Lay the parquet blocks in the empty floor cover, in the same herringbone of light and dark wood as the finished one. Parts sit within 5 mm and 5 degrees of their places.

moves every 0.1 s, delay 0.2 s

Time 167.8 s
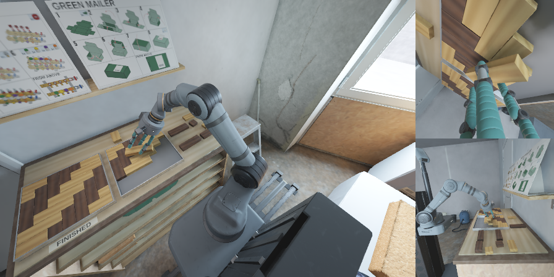C549 R407641356440576474569565531053e496561344

R497502449499488500500
R498506457500490500500
R498510471500493500500
R498512484500496500500
R500509493
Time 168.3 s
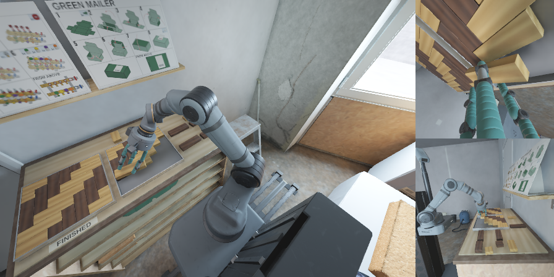C549 R406642330447575461560566546053e492559336

hold
hold
hold
R499500501
hold
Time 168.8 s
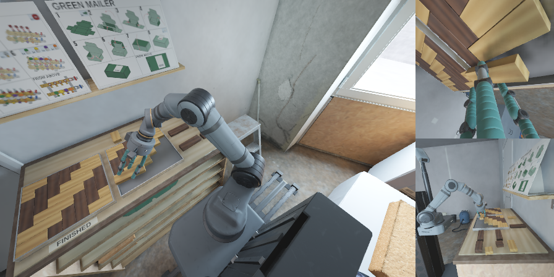C549 R406645327448575460559566547053e491560335

hold
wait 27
R502502499499494500500
R504505498498490500500
R502507499499492500500
R500506500
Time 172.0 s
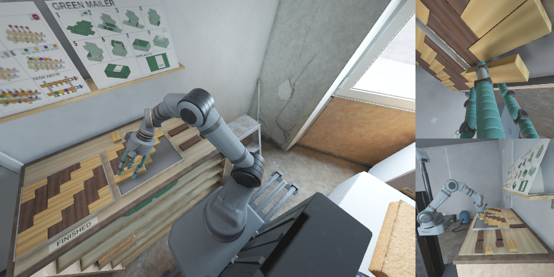C549 R406646327450575458557566549053e490561336

R499503499500500500500
R497502500
R497503501
R498503501500500500510
R499501500500500501508
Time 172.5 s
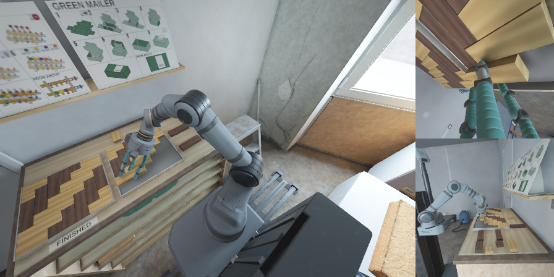C549 R406648327453575453554566552053e487563339

R499500500
R500501500500500500500
hold
hold
R500495501500500500503
R499490502500501499500
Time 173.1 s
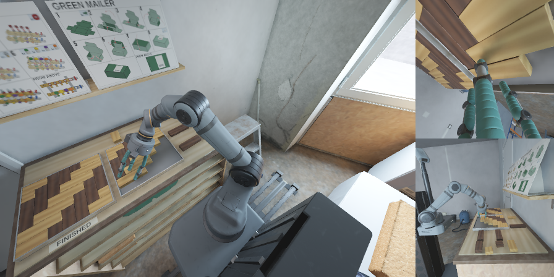C549 R406649327452575453554567552061e486564339

R495486506500505499500
R492486510501508499500
R489489516501512499500
R486494520501515499500
R484498522501516498500
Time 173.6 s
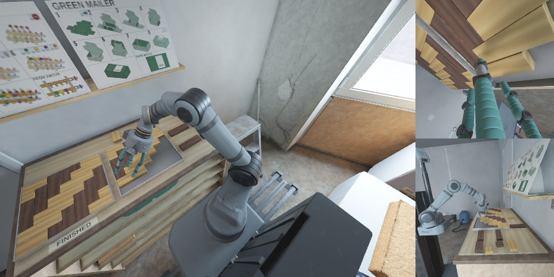C549 R404644329450575457558566548064e488561338

R483500524502517498500
R482501524502518498500e495501497
R482500524501519498500e495502497
R482499524501519498500
R482500525501519498500
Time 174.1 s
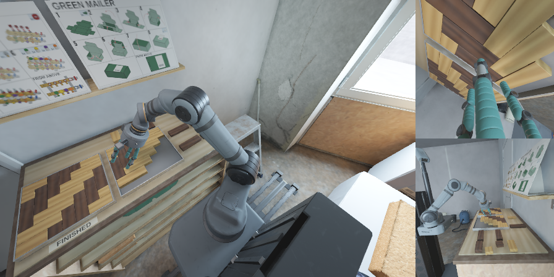C549 R395643341443578475572562530064e486560337

R481500524501518498500
R482500524501518498500
R482500524501519497500
R482500524500519497500
R481501524500518498500
